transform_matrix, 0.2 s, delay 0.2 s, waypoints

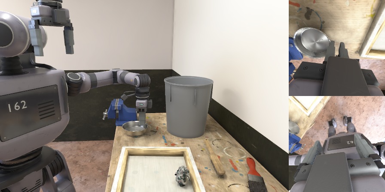R 277 28 460, 0 0 -100, 0 -100 0, 94. L 337 423 99, 0 0 -100, 45 -89 0, 15. Camera 842 -364 494, -51 82 -27, 85 53 0
right matrix: 1.000 0.000 0.001 0.277 0.000 -1.000 0.000 0.028 0.001 0.000 -1.000 0.460; gripper: 0.094
left matrix: 0.893 0.451 0.000 0.337 0.451 -0.893 -0.001 0.423 0.000 0.001 -1.000 0.099; gripper: 0.015

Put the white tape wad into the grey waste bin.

right matrix: 1.000 0.000 0.000 0.278 0.000 -1.000 0.000 0.027 0.000 0.000 -1.000 0.460
left matrix: 0.892 0.452 -0.019 0.424 0.452 -0.892 -0.004 0.359 -0.019 -0.005 -1.000 0.109; gripper: 0.076
